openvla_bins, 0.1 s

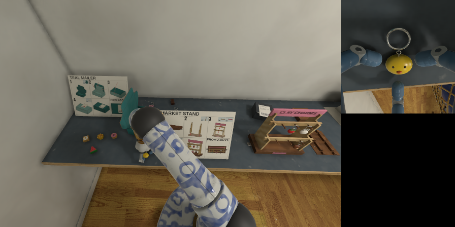R -155 256 893, -2 75 67, 77 44 -47, 48, tips 0 -32 133, 28 16 133, -28 16 133. Base. Head 2 48. Camera 1605, 0 -67 -74

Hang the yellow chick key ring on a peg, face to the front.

128 128 128 128 128 128 86 128 128 128 128 128 128 128 128 128 128 128 128 128 128
